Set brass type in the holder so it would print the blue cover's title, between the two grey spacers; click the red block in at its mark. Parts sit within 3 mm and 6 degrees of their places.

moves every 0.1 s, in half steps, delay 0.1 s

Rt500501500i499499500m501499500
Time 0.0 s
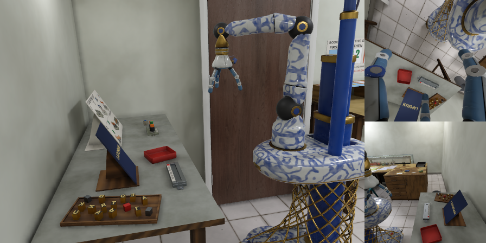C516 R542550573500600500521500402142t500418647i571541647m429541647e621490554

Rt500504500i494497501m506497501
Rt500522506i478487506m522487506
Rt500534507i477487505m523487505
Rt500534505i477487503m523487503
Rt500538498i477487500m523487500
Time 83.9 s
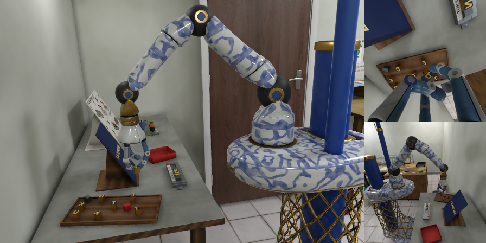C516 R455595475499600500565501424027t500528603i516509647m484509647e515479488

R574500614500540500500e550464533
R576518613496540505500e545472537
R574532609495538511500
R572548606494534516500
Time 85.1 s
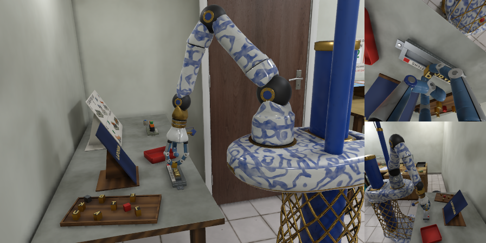C516 R482615517482598496522500403027t500528603i516509647m484508647e526479514

hold
hold
R500506497500498503500
R501514494498496504500
R501516494
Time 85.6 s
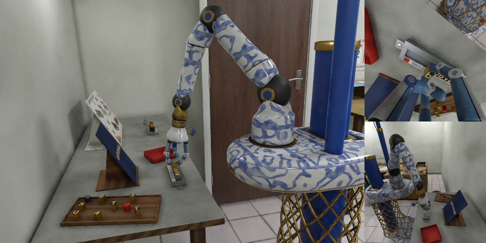C516 R482615517482598496523500403027t500528603i516509647m484508647e526480514

R501512494500498500500
R501506494
R502502496
R504500499
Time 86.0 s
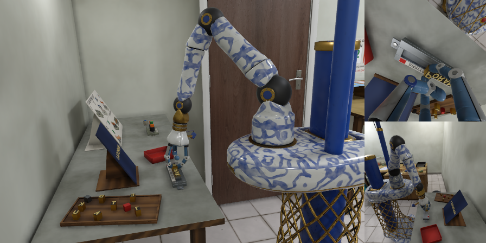C516 R482618515481598495525500403027t500528603i516509647m484508647e525481515

R506500501
R502502499501500492500
R498502497503500483500
R493504497505500479500i499499500m502500500
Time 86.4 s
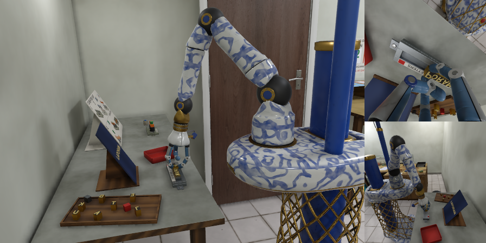C516 R483619515485599495525499403027t500528603i515509647m483509647e522482513

R494506499503500481500m504500499
R494506499504500485500i498498500m506500499
R497502500504500488500i496498499m508500498
R497500500i494498498m509500497
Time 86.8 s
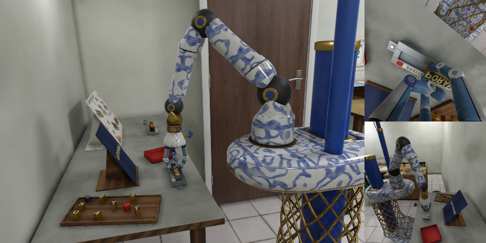C516 R482620515496600497525499403028t500528603i517509648m483509647e518483508

Ri492498496m510500496
hold
hold
Ri504502500m494503500
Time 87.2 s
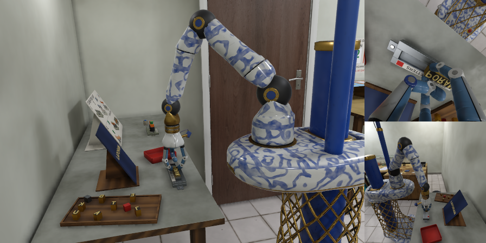C516 R482620515499600498524499403028t500528603i517509647m485509647e517484507

Ri507504501m490506500
Ri509505501m489507500
Ri505503500m493504500
Ri500501499m500499500
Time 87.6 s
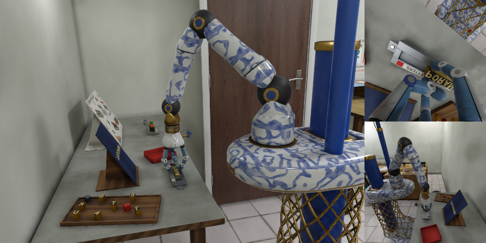C516 R482620515499600498524499403038t500528603i523512648m477513647e517484507

Ri497499499m503498500
Rm504498500
hold
hold
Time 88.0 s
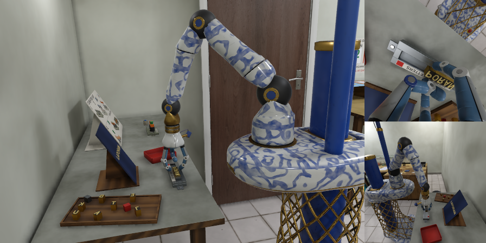C516 R482620515499600498524499403038t500528603i523512647m477513647e517484507

R500488500i499500500
R499476498500502500500
R490458485500512500500
R476444466500524497500
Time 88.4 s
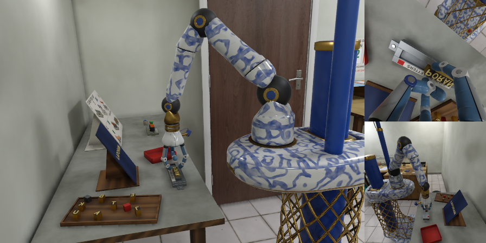C516 R482618515499600498524499403036t500528603i522512647m478513647e518482506

R456434440502544499500
R441432422502562499500
R433438410502576499500
R430448407502582499500
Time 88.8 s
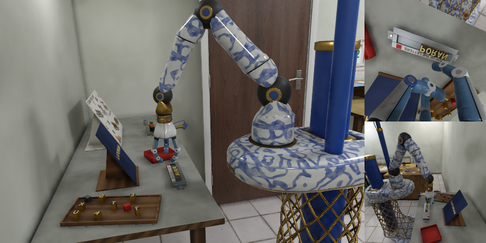C516 R474605504499600499495499400036t500528603i521512647m479513647e521476494

R432460409502586499500
R432470409500588500500
R433480410500588500500
R433488410498588501500e475532425
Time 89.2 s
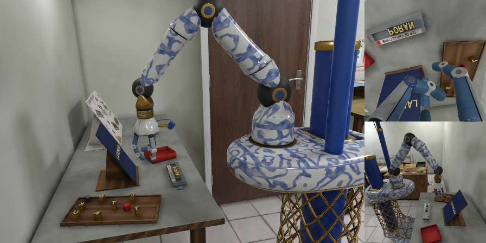C516 R460596484500600500439500421036t500528603i521512647m479513647e518477477

R432498409500590503500e472540425
R430506407501590502500
R430520407501588502500
R430532407500586503500
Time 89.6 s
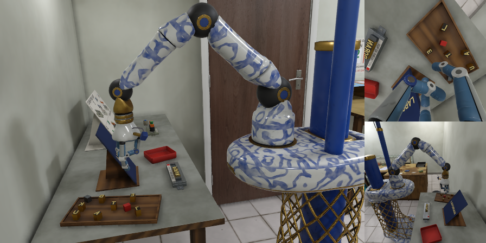C516 R446594465501600500404501474036t500528603i521512647m479513647e512485462

R430546407501580504500
R433558410501574504500
R442562424500560503500
R457556445498542504500
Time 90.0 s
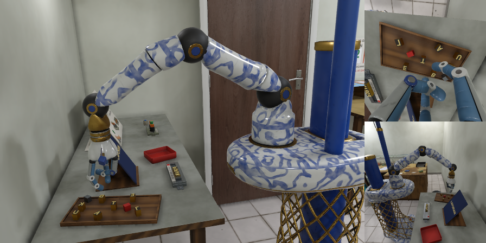C516 R431603445501600501405501531036t500528603i521512647m479513647e503504449

R477544470498524504500
R490532490
R497518502498504501500
R498506504
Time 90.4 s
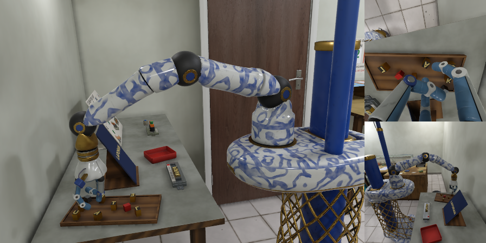C516 R426613437500600500413500550036t500528603i521512647m479513647e499516445

hold
hold
R508510494501500502500
R514522488
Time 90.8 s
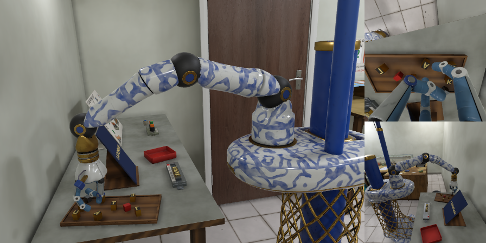C516 R425614438500600500414500551036t500528603i521512647m479513647e499517445

R512526489
R505526497
R500522500
R500516500
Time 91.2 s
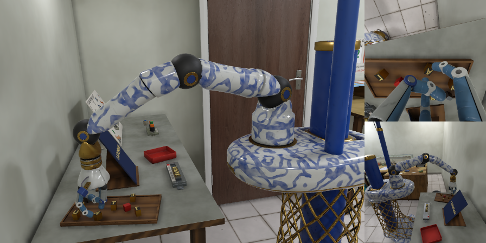C516 R427618436500600500414500551036t500528603i521512647m479513647e499518444

R500510500
hold
R500502500
hold
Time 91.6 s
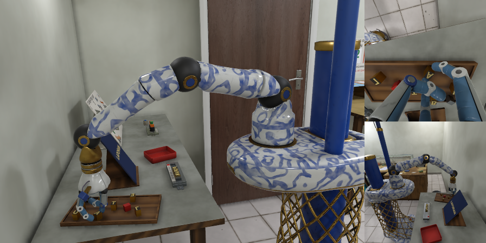C516 R427621436500600500414500551036t500528603i521512647m479513647e499520444

hold
hold
Ri494497500m506496500
hold
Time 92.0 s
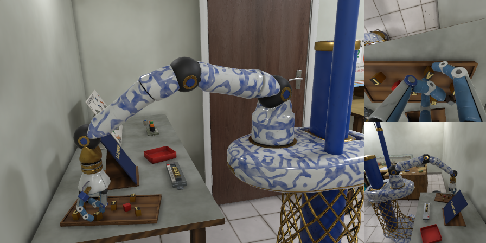C516 R427621436500600500414500551036t500528603i521512647m479513647e499520444

hold
Rm504498500
Ri496498499m506497499
R500500500i494497498m508497498
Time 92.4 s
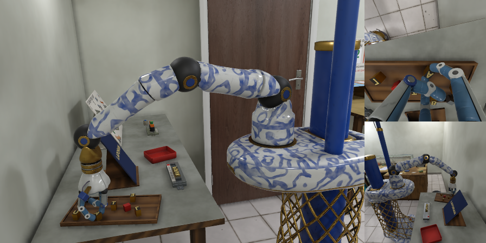C516 R427621436500600500414500551029t500528603i517510647m483510648e499520444

Ri492496497m510496496
Ri490496496m511497495
Ri489497495m512497493
Ri488498495m512498493
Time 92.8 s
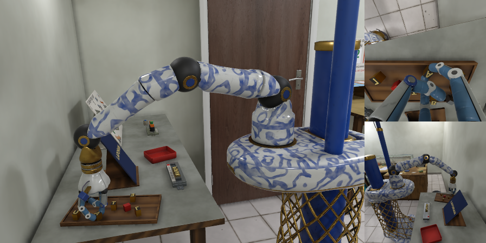C516 R427621436500600500414500551027t500528603i516508647m484508647e499520444

hold
hold
R500488500
R501474502500498500500
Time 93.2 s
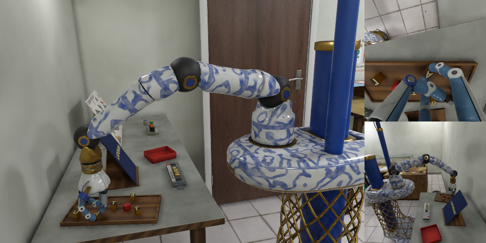C516 R427621436500600500414500551027t500528603i516508647m484508646e498520444

R508452511500490500500
R518434529500476500500
R537424560499456498500
R555424586500438497500
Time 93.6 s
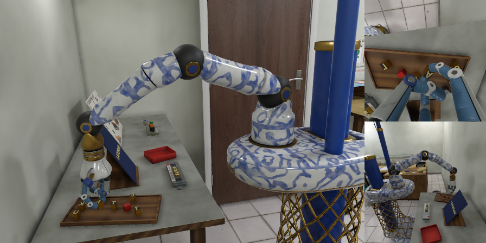C516 R430611440499600500408499540027t500528603i516508647m484508646e501512445

R565432601500426497500
R568442604500418497500
R568456604500414497500e540424567
R568468604502410496500
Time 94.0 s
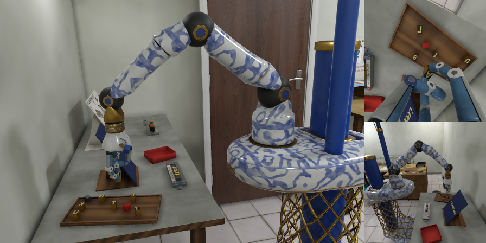C516 R443598460499600499401499487026t500528603i516508647m484508646e509490458

R568480604502408496500
R566488605500408497500
R567498607500408497500
R569508606502410499500
